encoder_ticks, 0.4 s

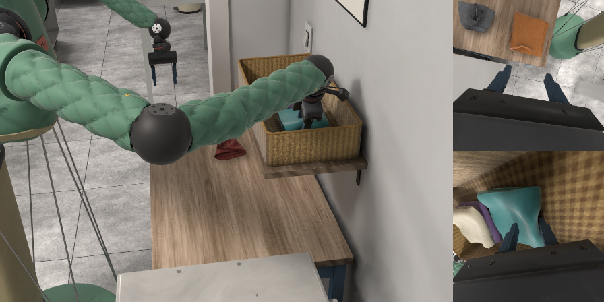R joints 82 47 -88 91 105 -69 38, 855 -207 1125, -1 44 -90, 1 -90 -44, 42. L joints 63 93 -95 119 102 -51 -75, 477 514 960, 1 -42 -91, -100 -1 0, 68. Torso joints 856. Base. Camera 495 -1550 1871, 9 85 -52, 99 -12 -3
2983,2587,1047,3080,3240,1261,2485,42,2763,3111,966,3406,3205,1466,1194,68,856,0,0,2048

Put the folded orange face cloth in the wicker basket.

3007,2583,1025,3085,3195,1227,2512,61,2763,3111,966,3406,3205,1466,1195,68,856,0,0,2048
